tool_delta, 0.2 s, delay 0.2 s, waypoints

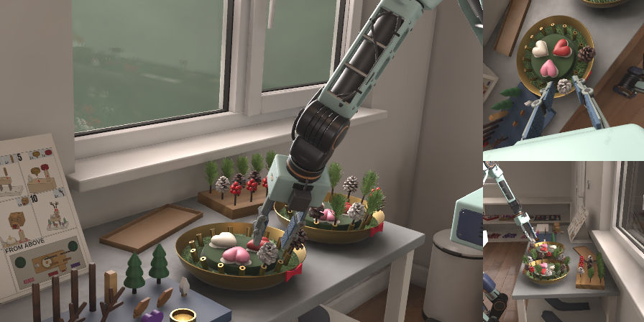R 86 465 1104, -21 88 43, 98 15 15, 44. Base. Camera 596, 2 28 96, 100 -6 0

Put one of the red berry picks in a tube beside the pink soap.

R584506511502495488495 B500500500
